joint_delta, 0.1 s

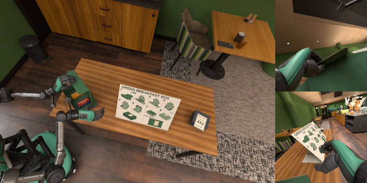R joints 48 30 -30 112 -11 -89 108, 651 -229 193, 76 16 -63, 34 -92 18, 48, tips 15 15 124, 21 79 126, 4 78 125, -13 79 122, -27 81 109. L joints 45 27 -49 104 -73 -35 102, 643 19 232, 95 -27 -17, -16 7 -99, 0, tips 16 -43 122, 21 -57 124, 5 -56 126, -13 -55 123, -27 -55 109. Torso joints 182. Base. Camera 542 -604 1065, 39 29 -87, 71 -69 9

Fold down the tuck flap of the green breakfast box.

R501499500498500501500499t500500500i500501500m500501500r500500500l500500500 L495498498501518498485500t500501500i500499500m500499500r500499500l500499500 B500500500
